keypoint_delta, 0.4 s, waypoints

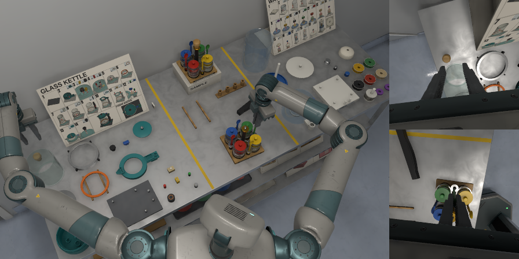R 263 1356 846, -1 100 0, 41 0 -91, 6. L -679 1348 764, 2 100 -1, 92 -1 40, 44. Base. Camera 2291, 0 86 51, 100 0 0

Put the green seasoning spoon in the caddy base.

R500500500503500494497500505 L470594485495500507500499497 B500500500
